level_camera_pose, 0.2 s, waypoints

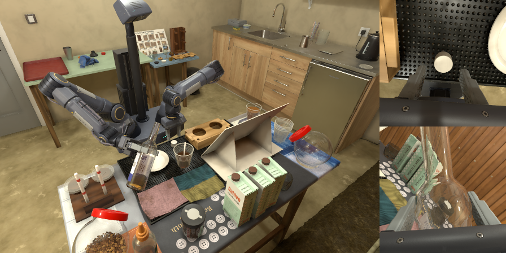R -153 590 657, 89 0 -45, -32 -71 -63, 74. L -82 709 915, 0 100 0, -84 0 -54, 51. Base. Camera 782, 0 58 82, 100 0 0
R462647414589500455468429437074 L480677479500600500416500446051 B500500500

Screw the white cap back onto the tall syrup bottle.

R462647414589500455468429438064 L480684478500600499416500446048 B500500501
